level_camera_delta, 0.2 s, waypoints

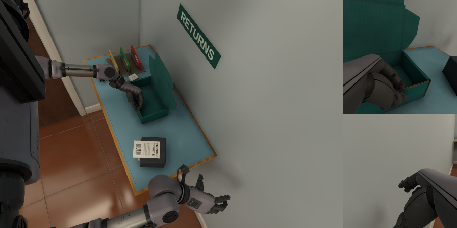R 260 737 125, 61 64 46, 70 -15 -70, 96, tips 15 -12 123, 26 105 124, 5 106 125, -16 106 122, -40 102 103. L -49 858 518, 22 77 -61, -94 0 -34, 0, tips 15 -41 124, 21 -54 125, 5 -53 125, -11 -51 123, -29 -50 109. Base. Camera 912, 12 86 50, 99 -14 0

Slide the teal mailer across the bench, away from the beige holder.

R500500500 L489501477500485500500t503482493i499508497m500505498r500504498l500501500
